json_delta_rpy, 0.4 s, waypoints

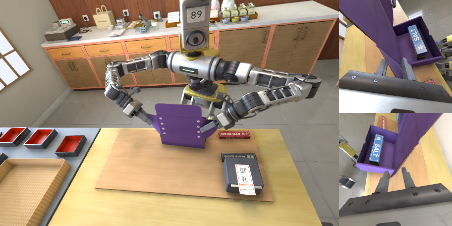R 463 -11 159, -14 74 -66, 74 52 43, 34. L 386 231 157, 34 -68 -65, -89 -2 -45, 34. Base. Camera 825 436 700, -55 -49 -67, -56 82 -13

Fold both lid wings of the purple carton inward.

{"right": {"position": {"x": 31.1, "y": 8.4, "z": -0.2}, "rotation": {"roll": -0.1, "pitch": -0.1, "yaw": 0.0}}, "left": {"position": {"x": 30.8, "y": 6.0, "z": 0.2}, "grip": 0.30}}
